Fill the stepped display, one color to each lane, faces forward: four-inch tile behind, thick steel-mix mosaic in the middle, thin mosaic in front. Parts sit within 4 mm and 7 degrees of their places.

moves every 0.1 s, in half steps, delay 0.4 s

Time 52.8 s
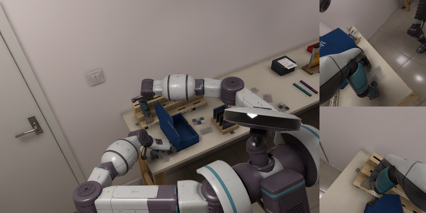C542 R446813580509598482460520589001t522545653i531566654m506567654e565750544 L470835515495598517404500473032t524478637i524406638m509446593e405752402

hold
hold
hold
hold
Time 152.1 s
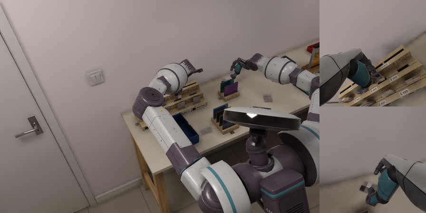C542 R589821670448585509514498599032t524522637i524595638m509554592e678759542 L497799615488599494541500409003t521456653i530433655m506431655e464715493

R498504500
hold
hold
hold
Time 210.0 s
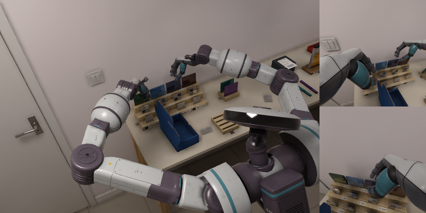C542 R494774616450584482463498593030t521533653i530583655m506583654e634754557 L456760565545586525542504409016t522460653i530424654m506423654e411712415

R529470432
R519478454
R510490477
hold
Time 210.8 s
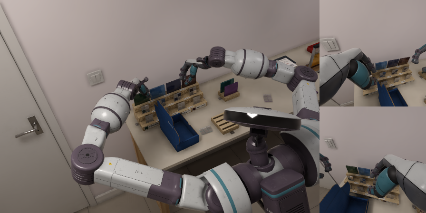C542 R506760588450584482462498593030t521533653i530583655m506584654e654749553 L456760564545586525542504409016t522460653i530424654m506423654e411712415

R481524503512478500500i500494500
R473530502516470500500t500504500i500494499m500496500e494514501
R471536502518468499500t500504500i500494499m500495500
R471534504518468499500i500494500
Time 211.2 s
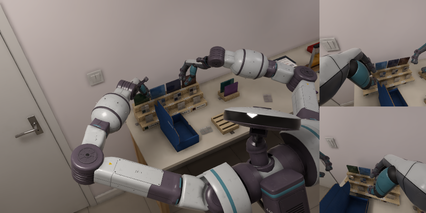C542 R506761588450585481459497591028t521534653i530582655m506583654e654749553 L456760564545586525542504409016t522460653i530424654m506423654e411712415

R471534502516468500500t500504500m500495500
R471534504518468501500t500504500i500496500m500495500
R471534504518468499500t500504500i500495500m500495500
R471534502518466499500t500504500i500495500m500495500
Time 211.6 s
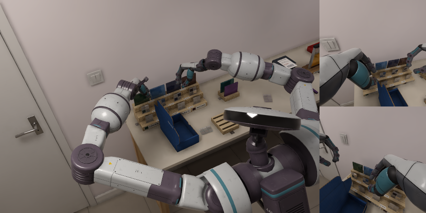C542 R500768589456588481440487579016t521539653i530574654m506577654e651752554 L456760565545586525542504409016t522460653i530424654m506423654e411712415

R471534502518466501500t500504500i500495500m500495500
R471536502516468500500t500504500m500495500
R471532504516468498500t500504500m500495500e465518503
R471534502518468499500t500504500e463520502
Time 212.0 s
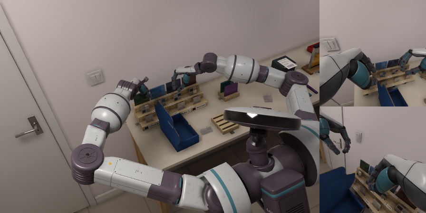C542 R494775590461590483423478560006t522543653i530569655m506572654e646757555 L456760565545586525542504409016t522460653i530424654m506423654e411712415

R471534502518468499500m499500500e461522502
R471536502518466499500t500506498i500495498m500498499e455524501
R471534502518466501500t501513495i499490496m500496498e456524499
R471534502518468501500t501515495i499489496m501495498
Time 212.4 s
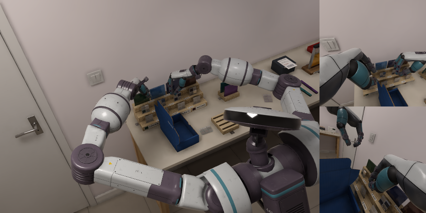C542 R488783590465593486411472535000t522548653i530565655m506566655e638762555 L456760565545586525542504409016t522460653i530424654m506423654e411712415

R471534502518468499500t501506498i500494498m500499499
R471534502518468499500t501500500i500498500m500501501
R471536502518468499500
R473536502518468499500i500498499
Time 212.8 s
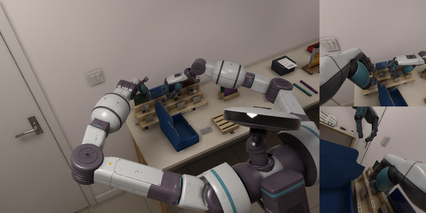C542 R482791591468594491405469508000t521551652i530564654m506563653e629767556 L456760565545586525542504409016t522460653i530424654m506423654e411712415

R480546501516470498500
R488552500514472498500
R496548499512478498500e477512494
R500532500508488499500e488504500
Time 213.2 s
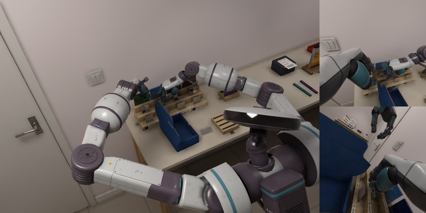C542 R476798592470595497407470481000t521549653i530564655m506563654e618772555 L456760565545586525542504409016t522460653i530424654m506423654e411712415

R500518500504494499500
hold
hold
hold
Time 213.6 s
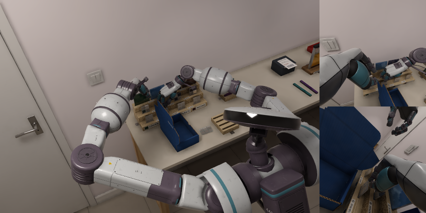C542 R473808592471596502412474461000t521549653i530564655m506563654e610776553 L456760565545586525542504409016t522460653i530424654m506423654e411712415

hold
R502504500
R502508500
R500512500
R498512500
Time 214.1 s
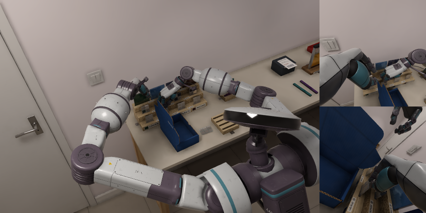C542 R473810592471596502412475459000t521549653i530564655m506563654e609776553 L456760564545586525542504409016t522460653i530424654m506423654e411712415

R500512500t501503499
R500516500t502510497i499492497m500498498
R500520500t503518494i499487495m501495497
R498500500t503520492i499485494m501494497
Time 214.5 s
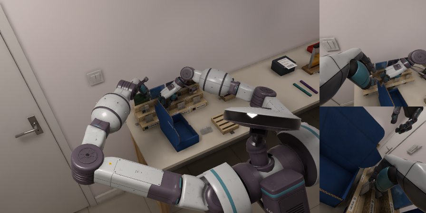C542 R474811592471596502412475459000t521549653i530564655m506563654e609777553 L456760565545586525542504409016t522460653i530424654m506423654e411712415

hold
Rt503517492i499486494
Ri499487494m500495497
hold
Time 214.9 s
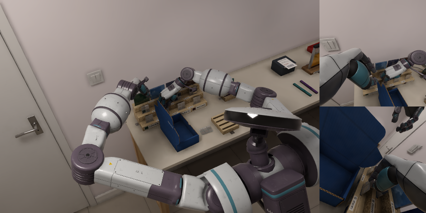C542 R474812592471596503412475459000t520553652i530564655m506563653e609777553 L456760564545586525542504409016t522460653i530424654m506423654e411712415

Rt502516492i498489494
R498496500t501510495i498494497m499501500 Lt500505500i500495500m500496500
R498490500t500487501i500513502m499514502 Lt500508500i500492500m500492500
R500476500t500465503i500539503m499538503 Lt500511500i500489500m500489500
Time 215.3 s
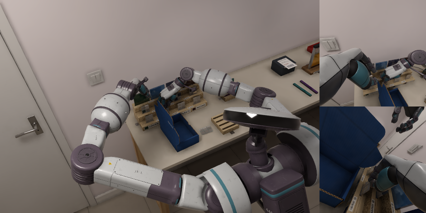C542 R473812592471596502412475459000t521553651i532563654m506562653e609777553 L456760565545586525542504409016t522460653i530424654m506423654e411712415

R502462500t500458503i500547502m500542502 Lt500512500i500489500m500489500
R507446495t499462500i499529500m501530500 Lt500512500i500489500m500489500
R518436487t500480499i498515498m501515499e523470510 Lt500512500i499489500m500489500
R536436475i499504499e547470509 Lt500512500i499489500m500489500
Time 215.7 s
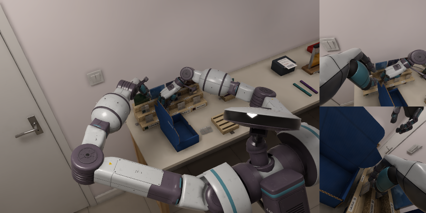C542 R473811592471596502412475459000t520552650i532565654m505565653e609777553 L456760565545586525542504409023t521464653i530420654m506420654e411712415

R554442462i499503499e570480507 Lt500512500i500489500m500489500
R566444454t501500500e580484504 Lt500511500i500489500m500489500
R570446452498500500500e581484502
R568446452e575482499
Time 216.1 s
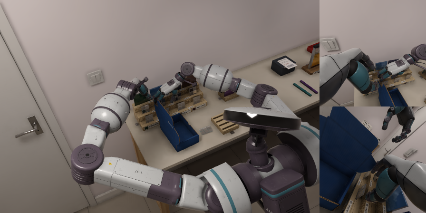C542 R475800590471596503412475459078t520508653i531606656m506606655e611772554 L456760565545586525542504409051t521478653i530406654m506406654e411712415

R566450452t500501501i500499500e569484497
R557456458i499499500e559484495
R541468470
R523482483t500501500
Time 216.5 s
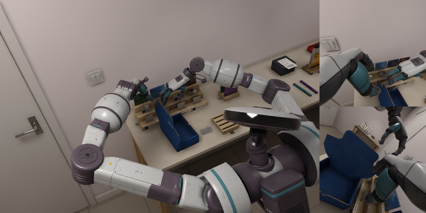C542 R488787581471596503412475459082t521506653i531609655m506608655e628768555 L456760565545586525542504409077t521491653i530393654m505393654e411712415

R509494495
hold
hold
hold
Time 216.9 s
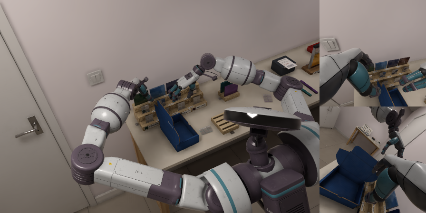C542 R500778572471596503412475459081t521507654i530609655m506608655e641764555 L456760564545586525542504409080t521492653i530392654m505392654e411712415

hold
hold
hold
hold
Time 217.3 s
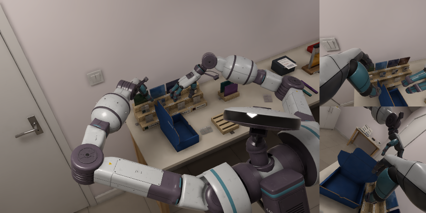C542 R502777571471596502412474459080t521508653i530609655m506608655e642764554 L456760565545586525542504409080t521492653i530392654m505392654e411712415

hold
hold
hold
hold
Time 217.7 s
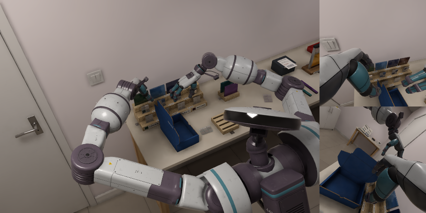C542 R502777571471596502412474459080t521508653i530609655m506608655e642764554 L456760564545586525542504409080t521492653i530392654m505392654e411712415

hold
hold
hold
hold
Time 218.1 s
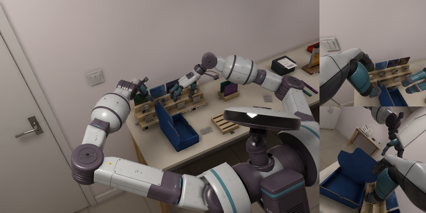C542 R502777571471596502412474459080t521508653i530609655m506608655e642764554 L456760565545586525542504409080t521492653i530392654m505392654e411712415

done
